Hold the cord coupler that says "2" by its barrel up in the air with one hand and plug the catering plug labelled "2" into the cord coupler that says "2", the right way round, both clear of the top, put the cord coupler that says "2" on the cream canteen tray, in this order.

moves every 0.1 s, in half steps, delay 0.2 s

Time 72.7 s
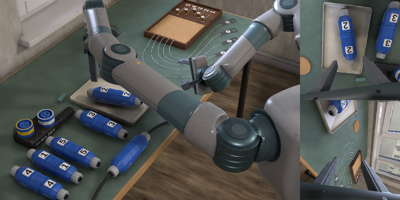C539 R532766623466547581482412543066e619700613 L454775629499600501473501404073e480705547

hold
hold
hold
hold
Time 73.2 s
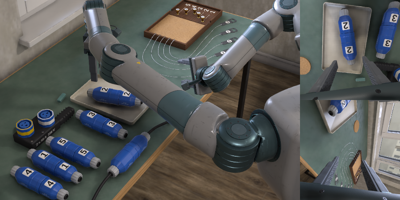C539 R532766623466547581482412543066e619700613 L454775629498600501473500404073e480705547

done
